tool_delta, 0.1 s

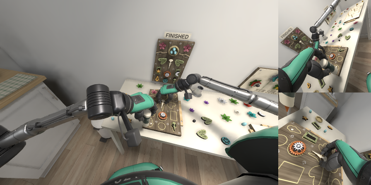R 159 462 369, -1 100 -2, -95 0 32, 21, tips 15 28 125, 24 62 126, 7 64 126, -10 41 61, -21 40 55. L 35 337 197, 15 98 10, -79 18 -58, 28, tips 15 -25 124, 24 -68 125, 6 -68 125, -10 -43 56, -22 -42 51. Base. Head -12 42. Camera 498, 1 72 69, 100 -1 0

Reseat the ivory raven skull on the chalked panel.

R501500498500500500486t501506499i499498499m500497499r500500500l500500500 L500500500500500500485t500491498i499503500m500504499r500500500l501501501 B500500500 E500499
